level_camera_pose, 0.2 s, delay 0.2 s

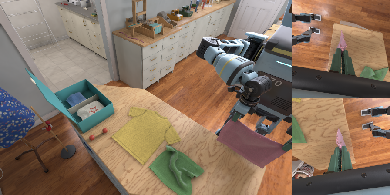R 447 579 443, 0 100 0, 71 0 71, 4. L 597 577 290, 0 100 0, -72 0 -70, 4. Base. Camera 818, 0 70 71, 100 0 0
R612645361500600500571500571004 L649644322500600500428500430004 B500500500

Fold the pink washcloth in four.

R612641361500600500571500571005 L649641323500600500428500430005
